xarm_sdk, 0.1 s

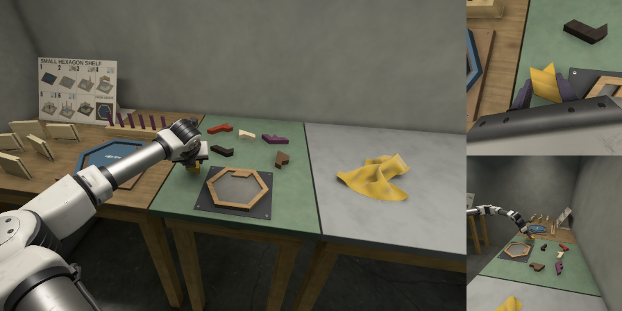R 886 -37 55, 58 -5 -81, -10 -100 0, 47. Base. Camera 255 -21 530, 78 -20 -59, -25 -97 0
arm.set_servo_cartesian([886.0, -37.2, 54.9, -179.9, -35.7, -5.6])
arm.set_gripper_position(361)
base.move(0.0, 0.0, 0.0)

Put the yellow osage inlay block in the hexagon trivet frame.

arm.set_servo_cartesian([869.6, -65.2, 62.9, -179.9, -35.7, -4.1])
arm.set_gripper_position(285)
